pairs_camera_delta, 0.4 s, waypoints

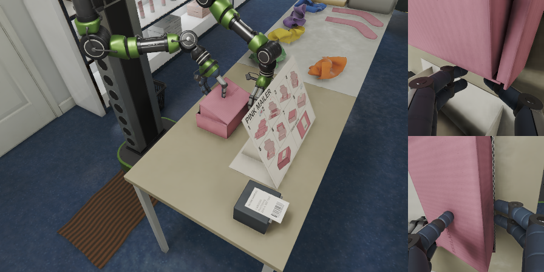R 48 -182 1159, 23 75 62, -79 -22 57, 57, tips 0 -41 145, 12 33 146, -12 33 146. L 218 -124 1181, -31 92 24, 48 -7 88, 22, tips 0 20 146, 12 -20 146, -12 -19 146. Base. Camera 1597, -5 -68 -73

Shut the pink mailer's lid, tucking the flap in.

R: position x=-4 y=+2 z=+6 rotation rx=+4.1 ry=-4.7 rz=+4.1 grip=-11 thumb thumb_x=+0 thumb_y=+7 thumb_z=+0 index index_x=+0 index_y=+3 index_z=+0 middle middle_x=+0 middle_y=+3 middle_z=+0 | L: grip=+1 thumb thumb_x=+0 thumb_y=+0 thumb_z=+0 index index_x=+0 index_y=+0 index_z=+0 middle middle_x=+0 middle_y=+0 middle_z=+0 | base forward=+0 left=+0 turn_left=+0.0
